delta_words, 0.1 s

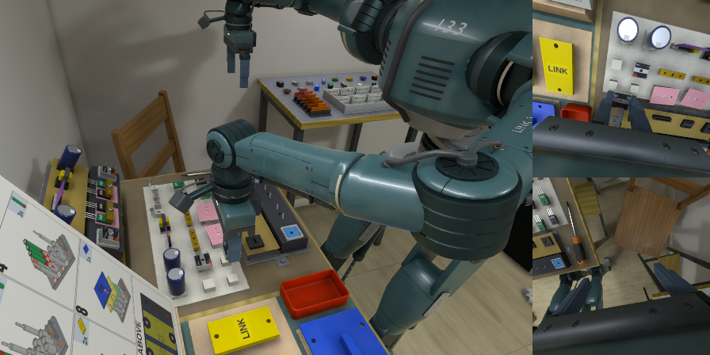R -59 317 954, 0 100 0, -35 0 94, 110. L -33 460 453, 0 100 0, -32 0 95, 28. Base. Camera 534, 4 56 83, 100 -6 0

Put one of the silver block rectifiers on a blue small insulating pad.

R right 0 L right 42 up 3 away 32 ccw 1 close 3 B500500500
